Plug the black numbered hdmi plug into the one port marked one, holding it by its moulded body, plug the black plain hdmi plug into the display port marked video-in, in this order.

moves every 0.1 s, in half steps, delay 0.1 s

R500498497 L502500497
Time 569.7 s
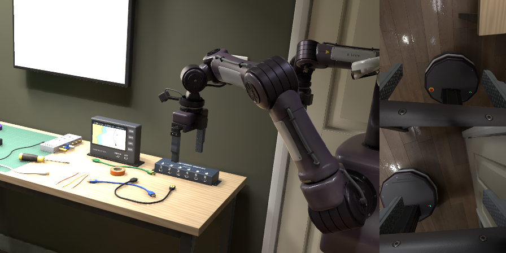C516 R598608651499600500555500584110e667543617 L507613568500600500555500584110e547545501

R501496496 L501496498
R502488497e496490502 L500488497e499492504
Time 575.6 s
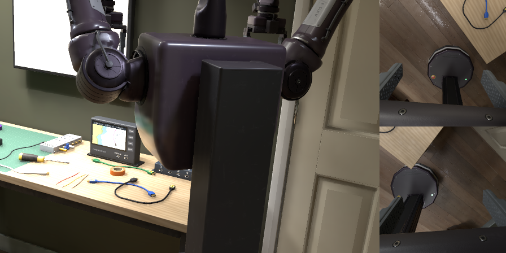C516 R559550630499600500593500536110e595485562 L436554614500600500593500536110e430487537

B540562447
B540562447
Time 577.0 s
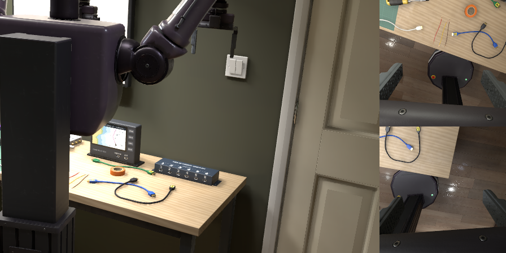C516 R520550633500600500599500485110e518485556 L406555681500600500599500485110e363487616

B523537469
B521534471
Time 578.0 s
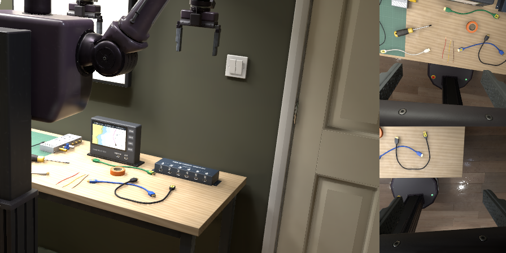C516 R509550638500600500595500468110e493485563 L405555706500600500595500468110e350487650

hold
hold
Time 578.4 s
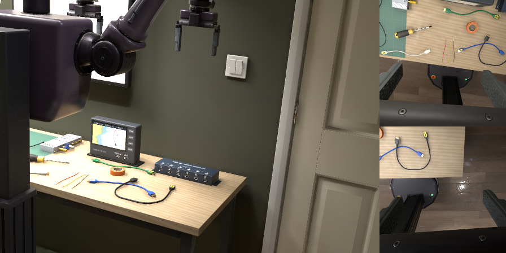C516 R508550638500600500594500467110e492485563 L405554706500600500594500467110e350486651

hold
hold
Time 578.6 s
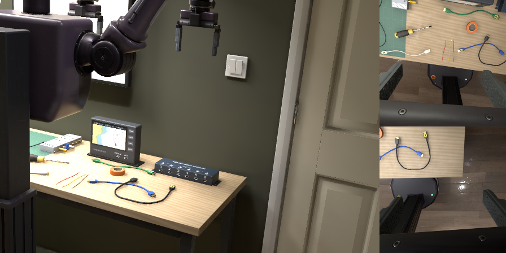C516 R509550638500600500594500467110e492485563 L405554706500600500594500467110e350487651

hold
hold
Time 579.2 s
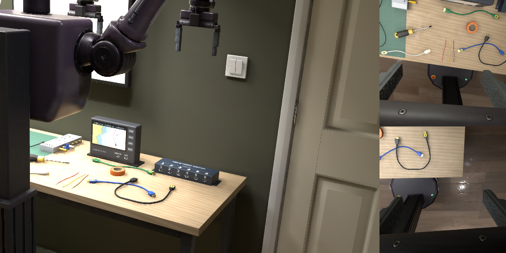C516 R508550638500600500594500467110e492485563 L405554706500600500594500467110e350487651

R508558496511500495460 L520552485506504499460
R515580493513500495460 L531570481508506496500
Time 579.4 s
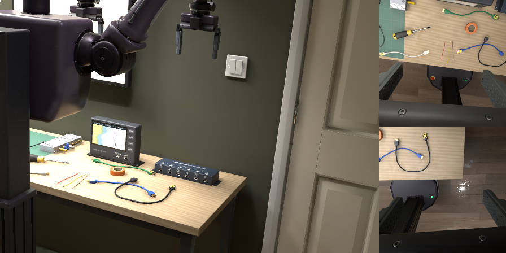C516 R509553638500600502594500467106e493486561 L407558706500600501594500466110e349488653

R519594494516500494460 L538582478508506496500
R518598496516500494467 L541586478508506496460
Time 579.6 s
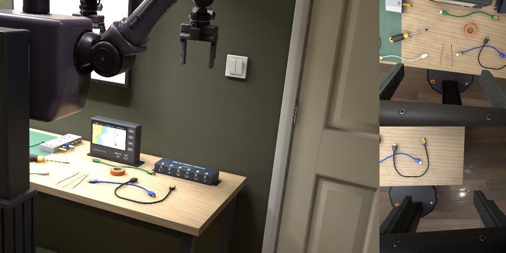C516 R511562638502600507594500467077e499491556 L410565704501600504593500464099e346490657

R518600496516500494500 L539586476509506494460
R515598496517500493500 L539586476509506494500
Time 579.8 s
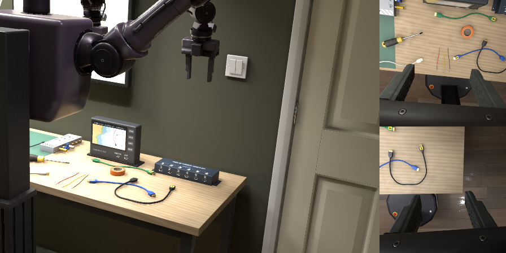C516 R513573637504599513594500467053e506499552 L415575701502600507593501462070e346494661

R513596495517500493500e534564473 L539588476509506494500e520554544
R516596494517500493500e525558476 L537586475509506494500e525560545
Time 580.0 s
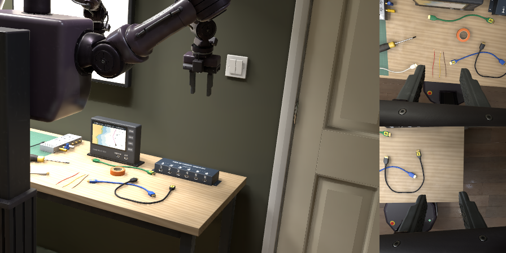C516 R516585637506598520594501467044e511507549 L420585699504599510592500460044e347498665

R516598494517500493500e520552480 L536586477509506494500e532554535
R516598494515500493500e513540485 L539586476508508496500e537560534
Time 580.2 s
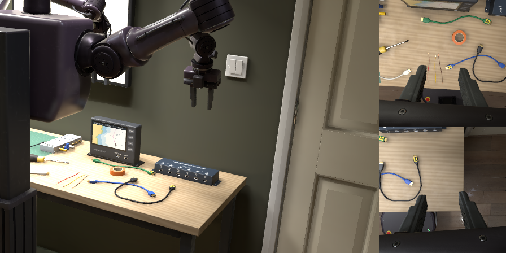C516 R518596637509596526594501467044e514514545 L424595696506599513591500458044e349505670

R517598493515500493500e509528491 L541586478508508496500e539560531
R519598491517502493500 L539588476509506494500e546552518
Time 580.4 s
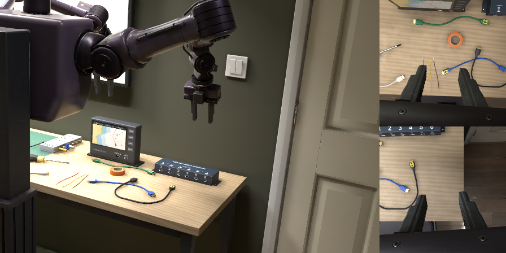C516 R519607637511594532594500467044e515518544 L429604694508598516590500456044e353511673

R519596491517502493500 L539586476509506494500e546560518
R516594494515500493500 L539586476509506494500e543572519
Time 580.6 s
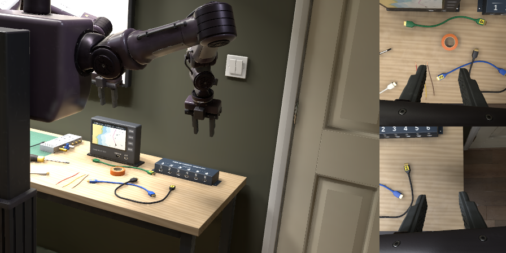C516 R522618636513592538594501466044e516521543 L434614692510598519589500454044e358517675

R504588508511498495500 L539586476509506494500e539588518
R492580521507496497500 L539586476509506494500e536606516
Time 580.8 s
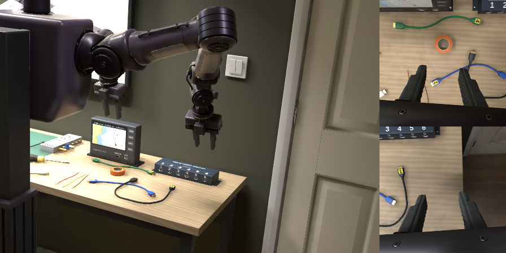C516 R523629636515589543594501466044e518524544 L438624689512597522588500452044e363525678

R474570540501494498500 L540586479509506494500e531604508
R458562556496494499500 L538586478509506494500e537588497
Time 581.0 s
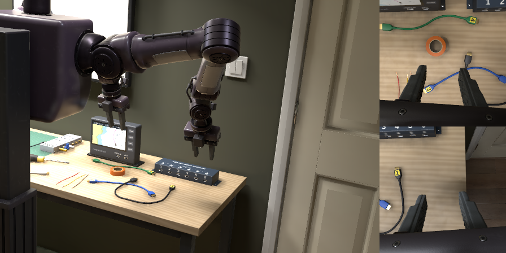C516 R523638638515588545595501468044e521532546 L443634687514596525586500450044e366536679

R450556563492494501500 L539586476509508494500e534586490
R449554564489494502500 L540584475509508494500e534584483
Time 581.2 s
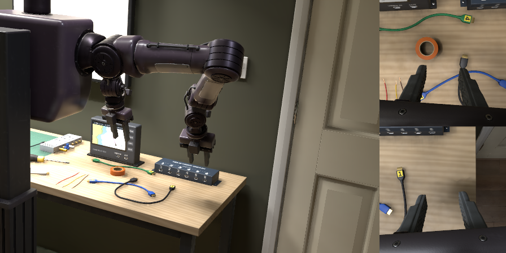C516 R518645645514589544595500470044e524546549 L448644685517595527585500448044e370546679

R446554565490492503500 L539582476507506493500e531582478
R445552566492492501500 L534574480507506493500e530568475
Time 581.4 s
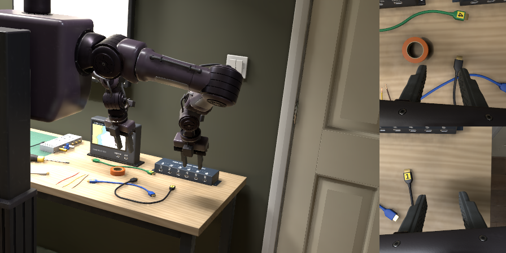C516 R513652652512591541596500472044e524562555 L453653682519593530584500445044e374555677

R447552563492492501500 L523556485506504495500
R451548558492494501500 L515534489
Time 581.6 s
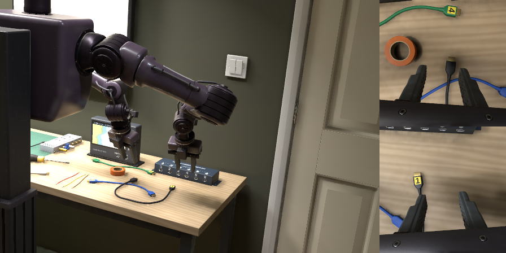C516 R507658659510592538597500475044e521575562 L457662680522592532583500444044e377563675

R461534544494496501500 L506516495501502498500
R474522526497496500500
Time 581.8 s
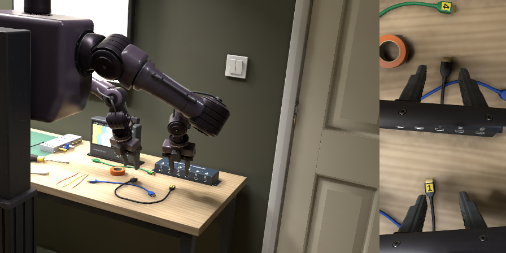C516 R502663666508593535598500478044e518584570 L459666679523592533582500443044e379566673

R487508511497498500500
hold
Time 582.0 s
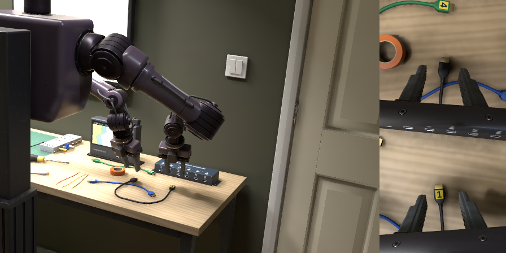C516 R499666669507594534598500479044e516588574 L459667679523591533582500442044e379566673

R498498499
hold
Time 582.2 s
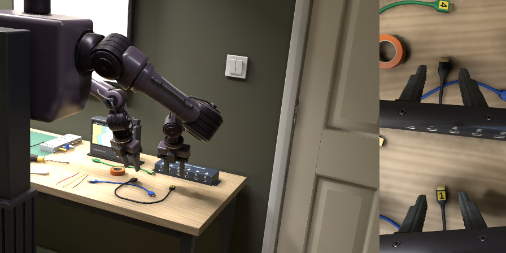C516 R499667670507594533598500480044e515588575 L459667678524591533582500442044e379566673

hold
hold
R497496498 L496496499
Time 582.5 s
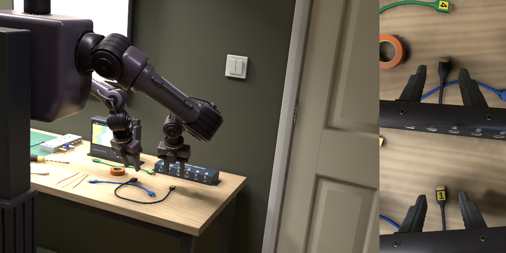C516 R499667670507594533598500480044e515588575 L459667678524591533582500442044e379566673

hold
R497496498 L497498498
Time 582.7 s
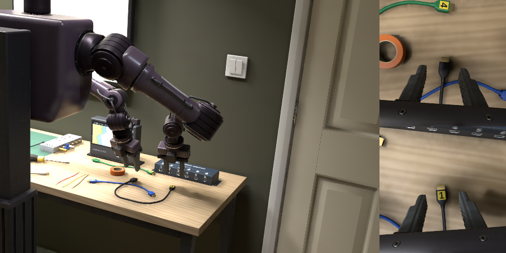C516 R499666670507594533598500480044e515588575 L459667679524591533582500442044e379566673

R497498498
hold
hold
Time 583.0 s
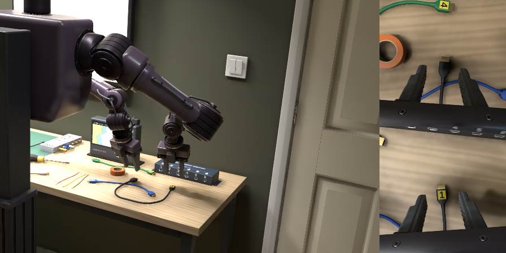C516 R498666670507594533598500480044e516588575 L459667678524591533582500442044e379566673

R497506498 L498508496
R496516495 L499520494502502501500e500522493
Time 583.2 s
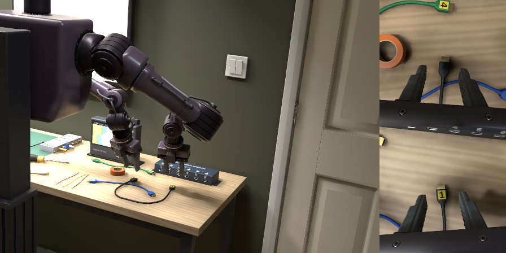C516 R499667670507594533598500480044e516588575 L459667678524591533582500442044e379566673

R493530493 L501532496503504500500e498534489
R493536493501500498500 L502540497501504498500
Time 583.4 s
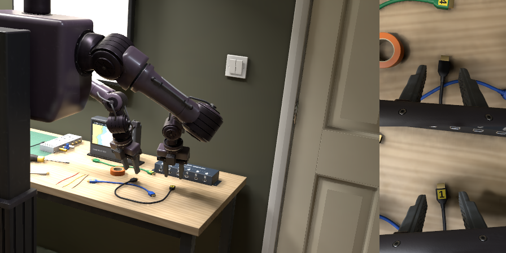C516 R498669669507594533598500480044e515589574 L459670678524591533581500442044e379568672

R495536497 L502538501
R497532500 L504530505500502500500
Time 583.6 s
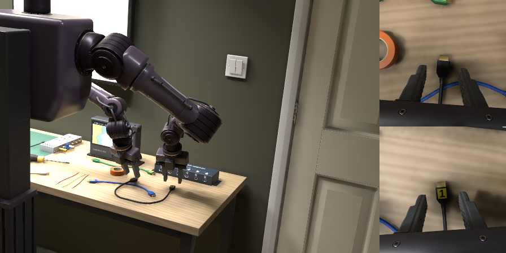C516 R498674668507594533598500480044e514590574 L460675678524591533580500441044e379572671

R499526504 L504520505
R498522506 L500512503
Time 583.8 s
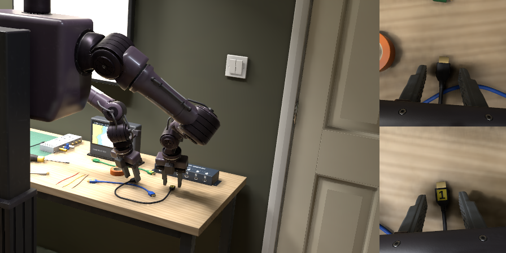C516 R498677669507594533598500480044e513591574 L460678679524591533580500440044e380574670

R499514504 L499504502
R499506502
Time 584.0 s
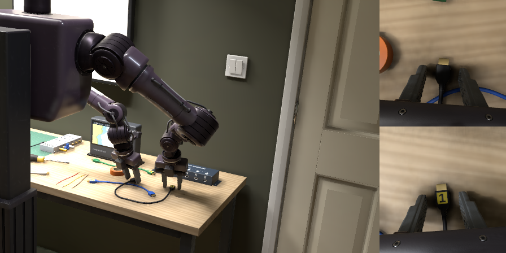C516 R498680670507594533598500480044e513592575 L461679679524591533580500440044e380575669

R497502500
hold
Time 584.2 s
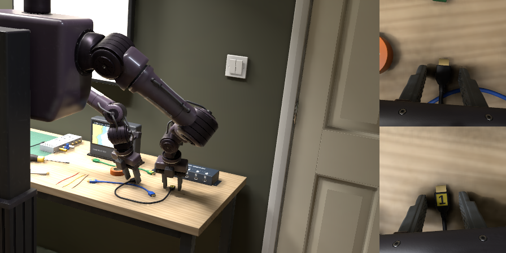C516 R498680670507594534598500480044e512593575 L461679679524591533580500440044e380575669

hold
R498500499500498500460 L498498499500500500460
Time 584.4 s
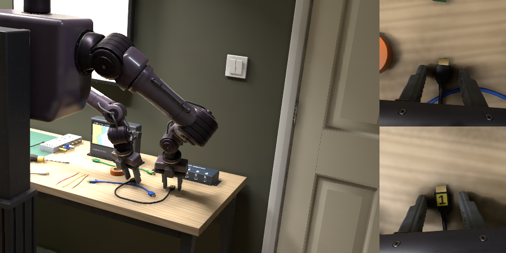C516 R498680670507594534598500480044e512593575 L461679679524591533580500440044e380575669

R498500499500498500460 L498498499500500500460
R497500498500500500460 L497498498500500500460
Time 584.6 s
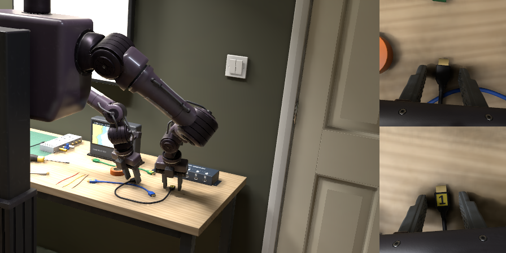C516 R498680670507594534598500480044e512593575 L461679679524591533580500440044e380575669

R498500499500500500460 L497498498500500500460
R501500498
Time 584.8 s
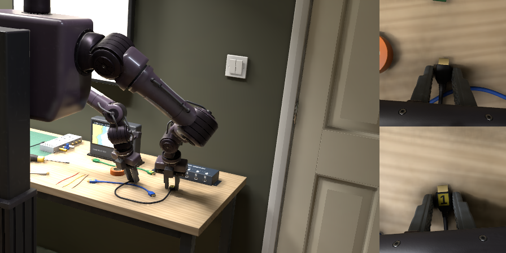C516 R497680670507594534598500480021e512593575 L460679679524591533580500440020e380575669

hold
hold
hold
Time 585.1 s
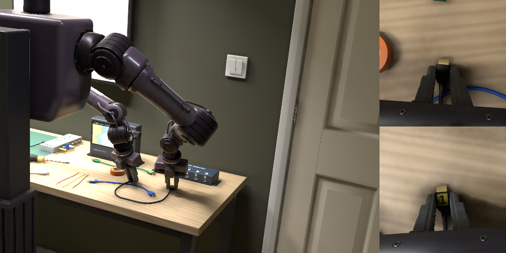C516 R498680670507594534598500481019e512593575 L461679679524591533580500440019e380575669

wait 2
R498488499 L497488500
R498472499 L497472500
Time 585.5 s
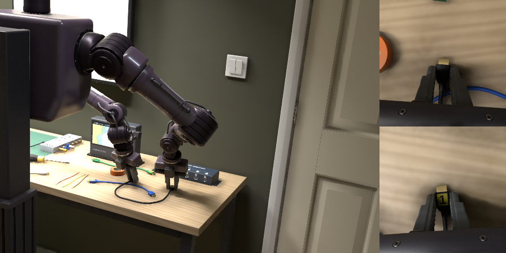C516 R498680670507594534598500481019e512593575 L460679679524591533580500440019e380575669

R497448500e514482505 L496452502
R494430501501502498500 L490438503500498500500e489466519
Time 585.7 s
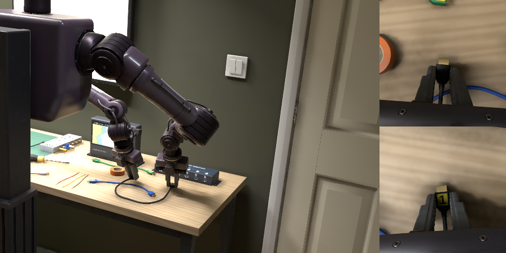C516 R498677670507594534598500481019e513592575 L461675679524591533580500440019e380574670

R483420507503506500500 L476434513501496498500e478462524
R471418516504510498500 L458438524501494498500e463464528
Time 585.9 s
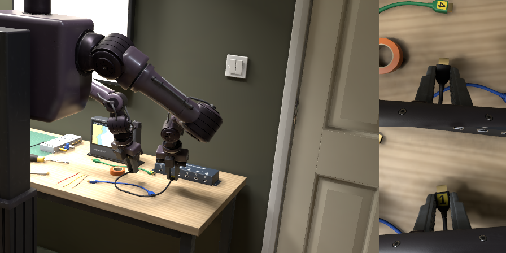C516 R497668670508594535598500479019e515589575 L459668680524591533580500441019e378570672

R458418524506514499500 L442444537500490500500
R448416532507516497500 L429450548500488500500
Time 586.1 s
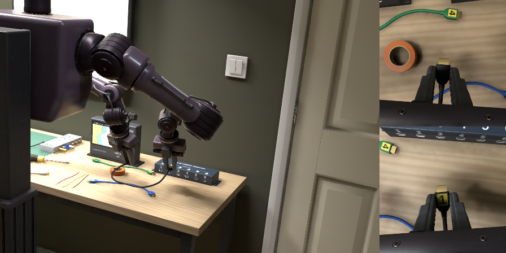C516 R494659672509593536597500475019e515588576 L454661683524591534582500443019e373566676

R445420532507518497500 L427452551501488498500
R449426530507516497500e487494569 L425452550503488500500e435466522
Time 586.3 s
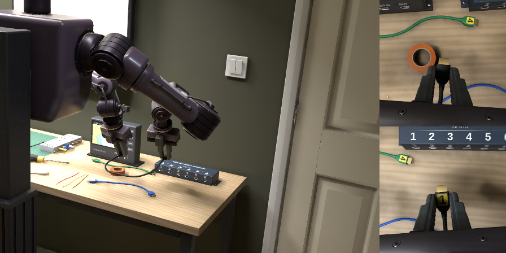C516 R488650676512592538595500469019e514589581 L446656689522591536585500447019e366563679

R460444521507512497500e500476562 L425450550503486500500e435462515
R475462511504508498500e502476546 L426452548500486500500e433468511
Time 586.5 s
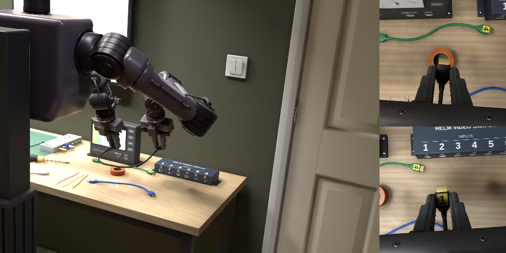C516 R483643679515590540593500464019e512589588 L438651694521590538587500451019e358559682

R488482503e499488526 L429454545500488500500e434472507
R494492501500502500500 L434458541503490500500e439472503
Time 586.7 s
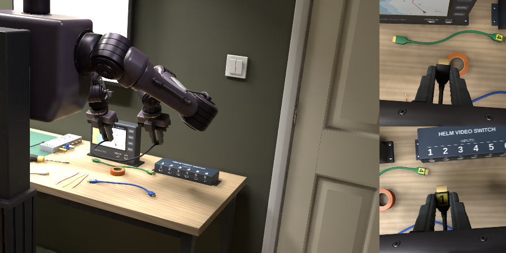C516 R481640680517590541592500461019e513587593 L430646700519590538590500456019e350555683

L451468531503492500500
L468478521500494500500
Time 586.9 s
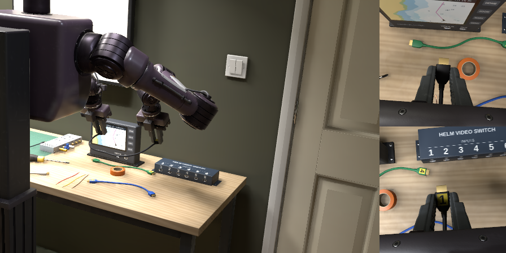C516 R481640680517590540592500461019e513586594 L423641704518590540591500459019e343552683

L483490510
hold
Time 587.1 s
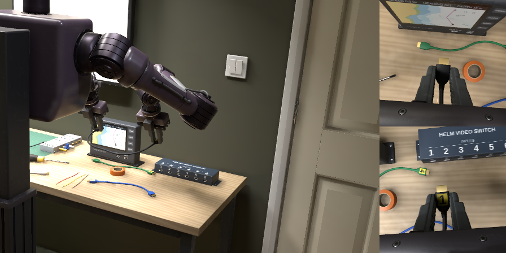C516 R480640680517590540592500461019e513586594 L421639706518590540592500461019e339550683

hold
hold
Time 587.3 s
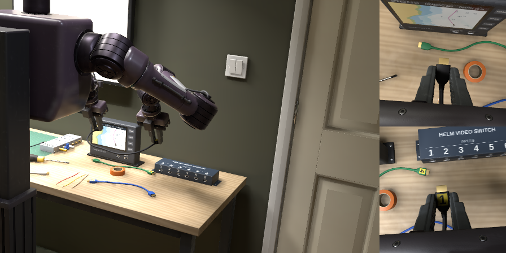C516 R481640681517590540592500461019e513586594 L421640706517590540592500461019e339550683

hold
hold
L500498497
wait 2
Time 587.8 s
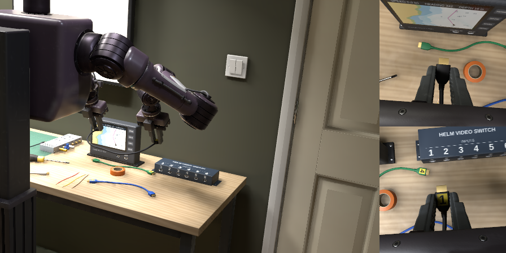C516 R481640680517590540592500461019e513586594 L421640706517590540592500461019e339550683

hold
hold
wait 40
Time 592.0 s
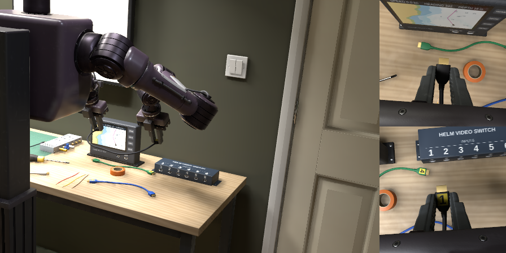C516 R481640680517590540592500461019e513586594 L421639706517590540592500461019e339550683

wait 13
R498512503e501496506 L503510500
R497530510497500500500e502492511 L509526504
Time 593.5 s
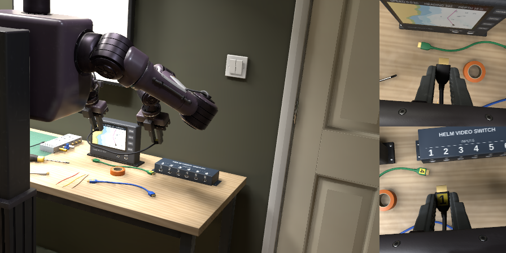C516 R481640681517590540592500461019e513586594 L421640706518590540592500461019e339550683

R496556519496500502500e492502514 L520550510497500500500
R493576530493500503500 L531566512
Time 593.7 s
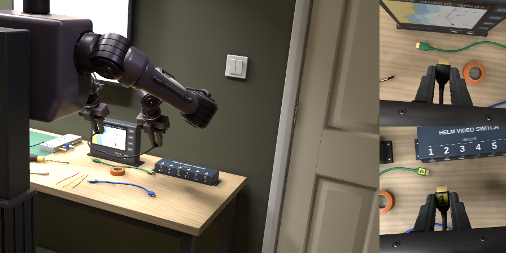C516 R480644682517591539592500460019e513585595 L422644707517590540592500461019e340552683

R494588533493500503500 L532574513497500500500
R494590533493500503500e465534522 L529570514497500500500
